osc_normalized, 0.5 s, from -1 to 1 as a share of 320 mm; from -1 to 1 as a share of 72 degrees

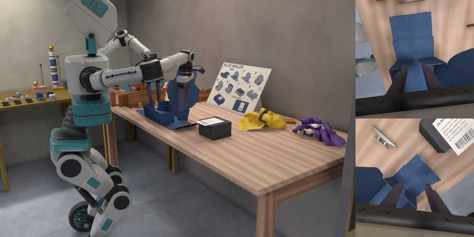R 489 -229 116, -4 8 -100, -65 -76 -3, 65. L 410 70 85, 3 -9 -100, 97 24 1, 43. Base. Camera -41 -1755 536, 30 91 -29, 95 -31 -2

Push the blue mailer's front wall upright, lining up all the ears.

[-0.057, 0.208, -0.064, 0.024, 0.040, -0.463, -0.41, 0.000, 0.000, 0.000, 0.000, 0.000, 0.000, 0.31, 0.000, 0.000, 0.000]
